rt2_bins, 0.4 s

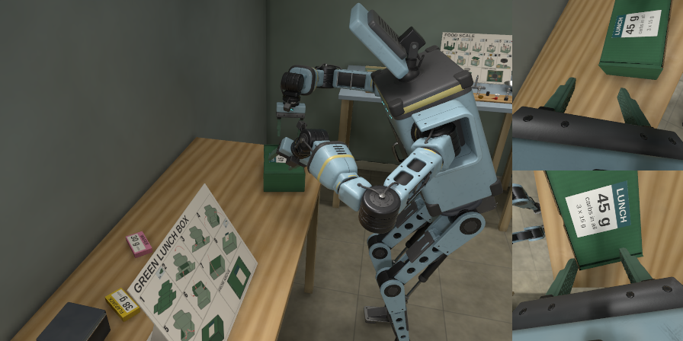R 495 -161 156, 5 9 -100, 100 2 5, 70. L 527 119 180, 46 -57 -68, -85 -8 -52, 70. Base. Camera 539 1437 904, 5 -87 -50, -100 -5 -2

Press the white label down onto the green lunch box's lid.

0 122 55 146 115 134 128 92 128 128 128 128 128 128 92 128 128 128
